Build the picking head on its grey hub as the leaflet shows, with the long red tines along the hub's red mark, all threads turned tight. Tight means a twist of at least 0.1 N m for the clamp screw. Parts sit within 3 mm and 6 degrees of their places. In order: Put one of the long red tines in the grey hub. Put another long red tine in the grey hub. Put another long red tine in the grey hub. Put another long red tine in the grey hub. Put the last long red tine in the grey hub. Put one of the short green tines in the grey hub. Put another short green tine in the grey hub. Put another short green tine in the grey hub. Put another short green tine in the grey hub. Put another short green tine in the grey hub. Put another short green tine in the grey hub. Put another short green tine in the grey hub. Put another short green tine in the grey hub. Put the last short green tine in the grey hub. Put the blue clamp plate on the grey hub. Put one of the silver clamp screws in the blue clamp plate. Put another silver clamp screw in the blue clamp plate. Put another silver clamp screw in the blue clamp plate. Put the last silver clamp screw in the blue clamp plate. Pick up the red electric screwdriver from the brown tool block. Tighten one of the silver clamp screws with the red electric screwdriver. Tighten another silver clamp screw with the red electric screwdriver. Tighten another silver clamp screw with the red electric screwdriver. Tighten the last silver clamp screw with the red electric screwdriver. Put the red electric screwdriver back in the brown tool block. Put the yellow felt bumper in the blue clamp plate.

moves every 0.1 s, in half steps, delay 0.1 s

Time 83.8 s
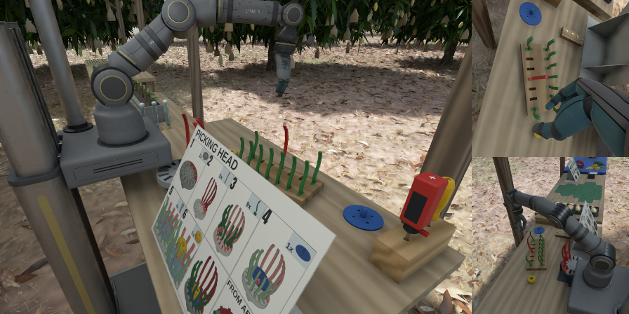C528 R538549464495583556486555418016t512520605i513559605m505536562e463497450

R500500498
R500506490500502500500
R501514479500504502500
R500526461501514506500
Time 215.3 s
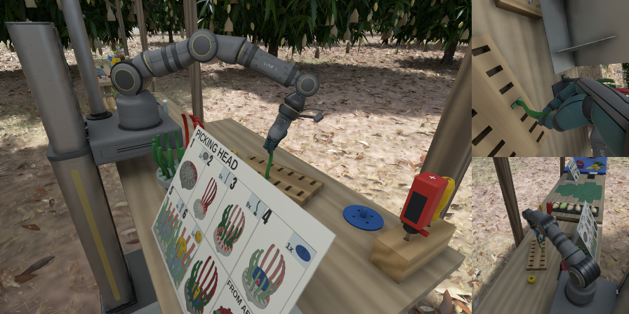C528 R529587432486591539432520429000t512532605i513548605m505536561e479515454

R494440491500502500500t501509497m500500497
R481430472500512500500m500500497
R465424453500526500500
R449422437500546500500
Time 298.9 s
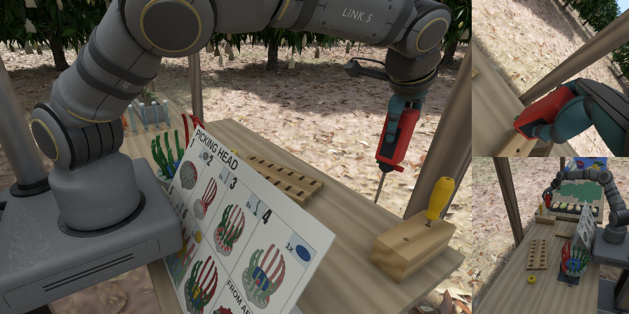C528 R579548365500600501578499562036t513515605i521563605m505563605e485495325

B492507500
B484515500
B475523500
B466531500
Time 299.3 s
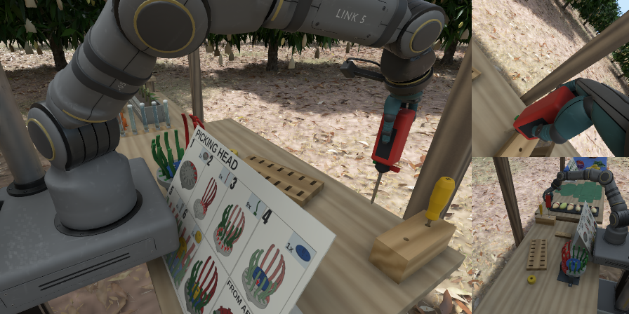C528 R575549366500600501578499562036t513515605i521563605m505563605e478495327

B459537500
B454542500
B450545501
B448548501
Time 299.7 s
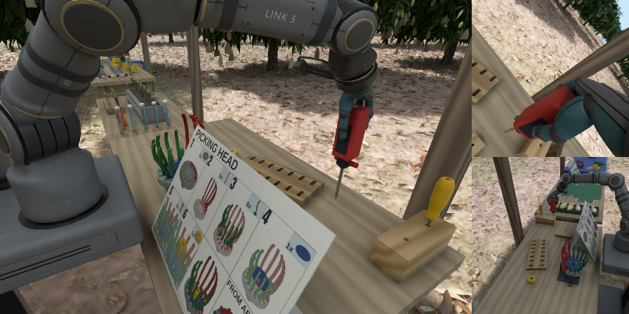C528 R552548371500600501578499562036t513515605i521563605m505563605e455495332

B447549501
B448548500
B450546500
B454542500
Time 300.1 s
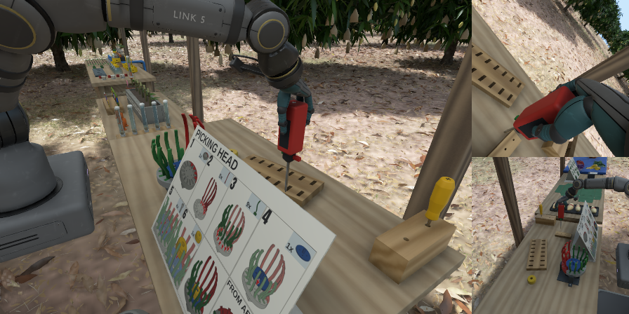C528 R524548378501600501578499562036t513515605i521563605m505563605e427495339

B460537500
B466530500
B474523500
B483515500
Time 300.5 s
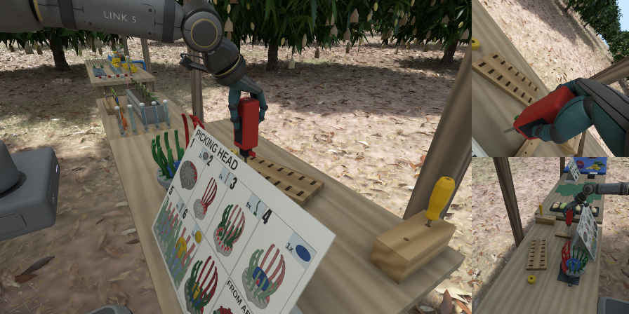C528 R503548383501600501578499562036t513515605i521563605m505563605e408495343

B493507500
hold
hold
hold
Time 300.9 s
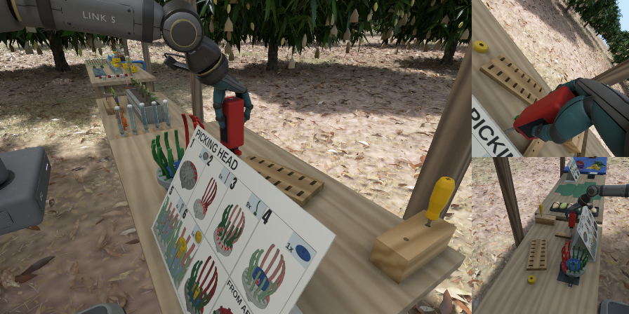C528 R500548383501600501578499562036t513515605i521563605m505563605e406495343

Rt502538485i497479494m500481493
hold
hold
R492488510
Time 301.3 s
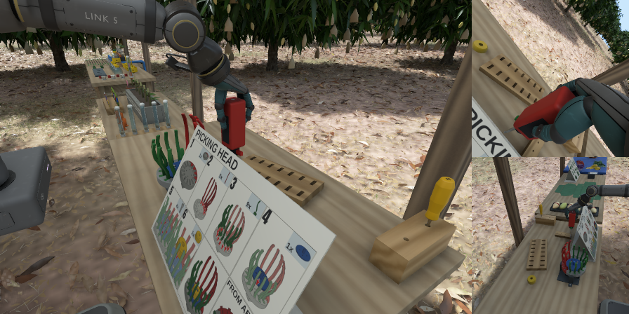C528 R500548383500600501578499562036t512515604i520563605m506563605e406495343

R483472521
R469438534500494500500
R462406545500486500500
R457378552502474500500
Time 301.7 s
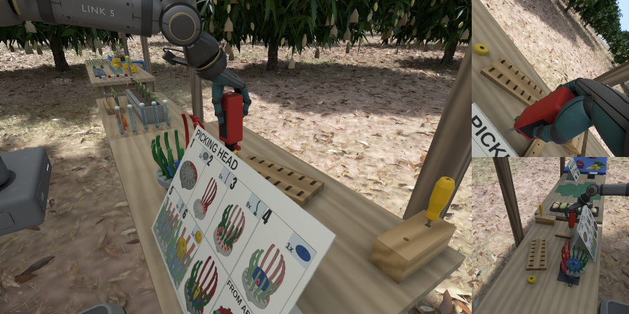C528 R497542387501600501577499564035t511515604i520563605m506563605e403491345

R453366559502464500500t505538485
R444372572502458500500
R432386583502456500500
R420418599502462500500
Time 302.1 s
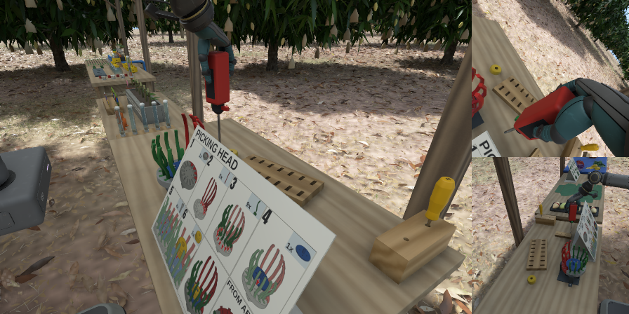C528 R488521398501600502563498578035t511515604i520563605m506563605e401488350

R411450607502470500500
R406498610502482500500e458468513
R408536603e452466506
R418580585
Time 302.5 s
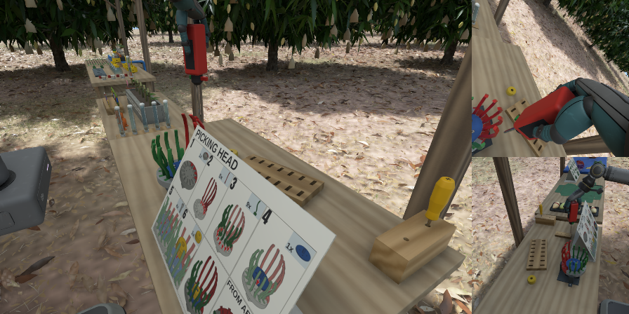C528 R473514416501600503549497587035t512515604i520563605m506563605e395483353

R433608562
R451628535t506538485
R469628516
R482614502
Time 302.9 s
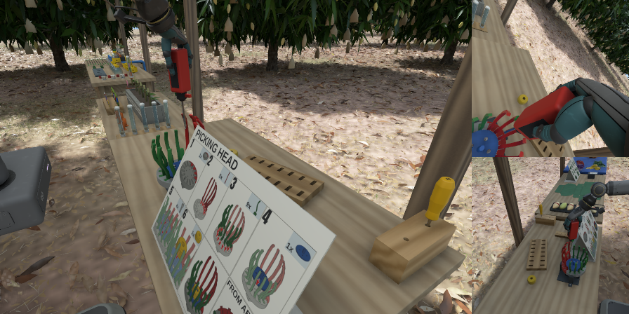C528 R462533427501600503548497587036t513515605i520563605m506563605e390480352

R491592498
R495568497
R498548499
R500526498
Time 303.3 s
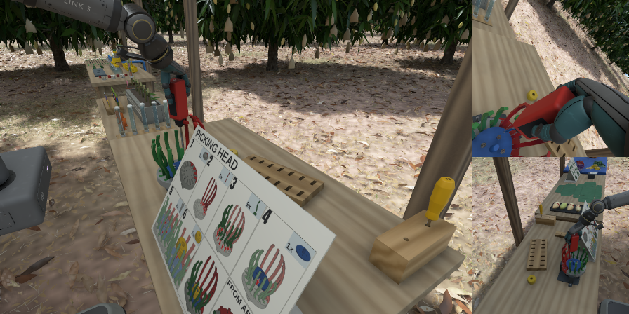C528 R460549427501600504548496587036t513515605i520563605m506563605e393482351

R500510500
hold
hold
hold
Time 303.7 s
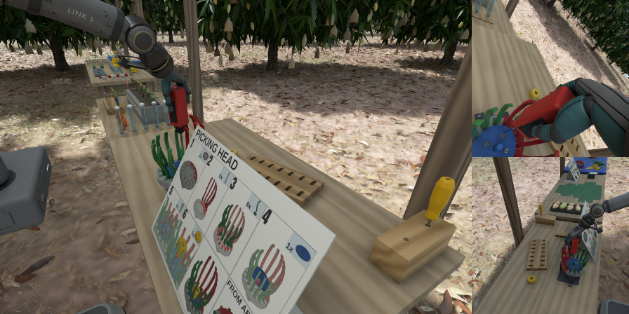C528 R460551427501600504548496587036t513515605i520563605m506563605e393482351

R503502495
R504508493
R506512490
R504512491
R502510493
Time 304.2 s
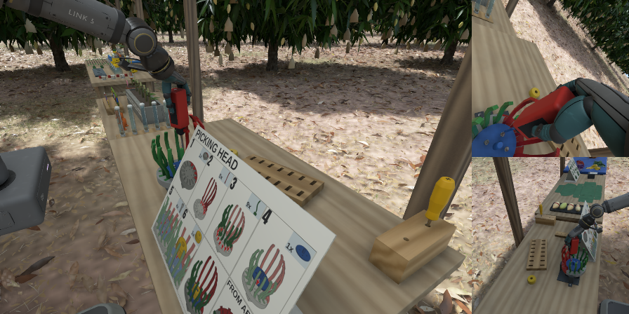C528 R461553426501600504548496587036t513515605i520563605m506563605e394483350

R501508496
R501508498
R500508500
hold
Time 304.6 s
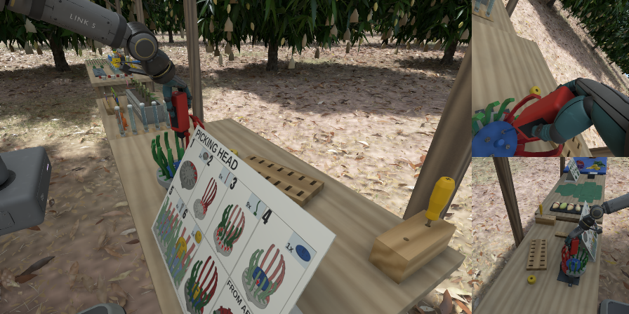C528 R461555425501600504548496587036t513515605i520563605m506563605e395484350

hold
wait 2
R502504500
R502510500
R502514500
